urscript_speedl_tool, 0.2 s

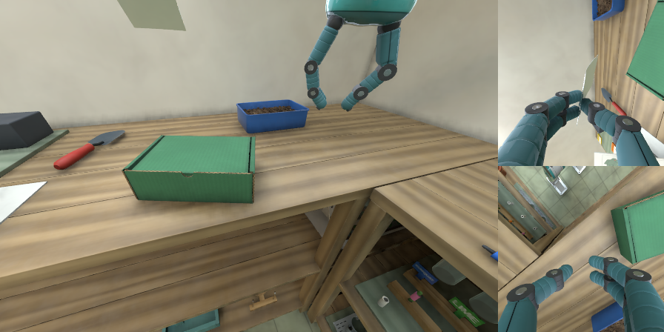R 133 60 275, -4 100 8, -94 -6 33, 22, tips 0 -20 145, 12 18 147, -12 19 147. L -128 -95 239, -33 39 86, 0 91 -41, 0, tips 0 6 145, 12 -6 147, -12 -8 146. Base. Head -21 34. Camera 250, 0 56 83, 100 0 0

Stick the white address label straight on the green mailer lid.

speedl(in_tool([0.000, 0.000, 0.000, 0.00, 0.00, 0.00]), a=5) # right
rq_move(211) # right
set_thumb([0.000, 0.000, 0.000]) # right
set_index([0.000, 0.000, 0.000]) # right
set_middle([0.000, 0.000, 0.000]) # right
speedl(in_tool([0.000, 0.000, 0.000, 0.00, 0.00, 0.00]), a=5) # left
rq_move(255) # left
set_thumb([0.000, 0.000, 0.000]) # left
set_index([0.000, 0.000, 0.000]) # left
set_middle([0.000, 0.000, 0.000]) # left
set_base([0.013, -0.084, 0.07])
set_head([0.00, 0.00])
